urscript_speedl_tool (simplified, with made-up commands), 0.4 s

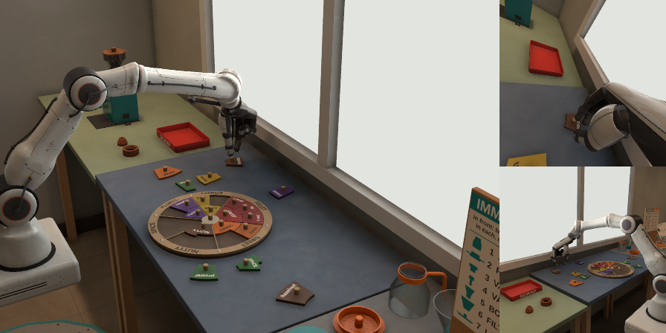R -70 844 1907, -1 100 -1, 22 1 97, 18, tips 21 47 177, 34 86 178, 9 86 178, -14 57 94, -30 55 85. Base. Camera 1696, -1 43 90, 100 1 0

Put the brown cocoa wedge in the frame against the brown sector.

speedl(in_tool([0.021, 0.051, 0.034, 0.00, 0.01, 0.07]), a=5)
rq_move(222)
set_thumb([0.000, 0.000, 0.000])
set_index([0.000, 0.000, 0.000])
set_middle([0.000, 0.000, 0.000])
set_ring([0.000, 0.000, 0.000])
set_little([0.000, 0.000, 0.000])
set_base([0.000, 0.000, 0.000])
